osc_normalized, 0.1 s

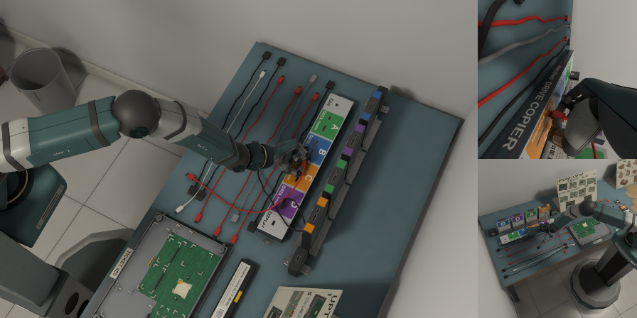R 474 -586 42, -8 -77 -64, 99 -14 4, 1, tips 15 36 105, 18 59 108, 7 45 62. Base. Camera -166 -757 1431, 39 23 -89, 38 -92 -7

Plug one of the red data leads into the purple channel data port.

[0.000, -0.001, -0.002, -0.005, -0.003, -0.004, 1.00, 0.000, 0.000, 0.000, 0.000, 0.000, 0.000, 0.000, 0.000, 0.000, 0.000, 0.000, 0.000]
